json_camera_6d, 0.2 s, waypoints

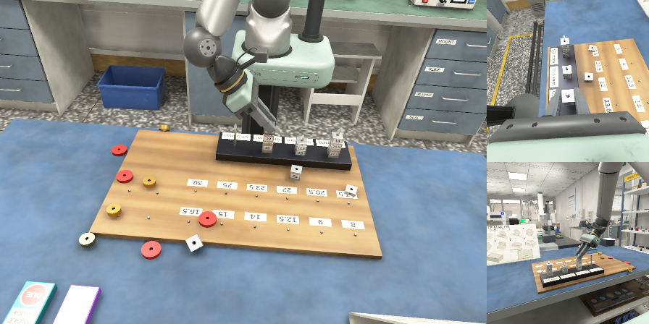R 60 -88 824, 62 61 48, -6 66 -75, 24. Base. Camera 579, 5 -76 -65
{"arm": {"position": [0.060, -0.088, 0.824], "rotation": [0.779, -0.440, -0.448, -0.063, 0.655, -0.753], "gripper": 0.024}, "base": [0.000, 0.000, 0.000]}

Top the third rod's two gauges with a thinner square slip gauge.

{"arm": {"position": [0.059, -0.085, 0.826], "rotation": [0.784, -0.437, -0.441, -0.063, 0.651, -0.757], "gripper": 0.000}, "base": [0.000, 0.000, 0.000]}
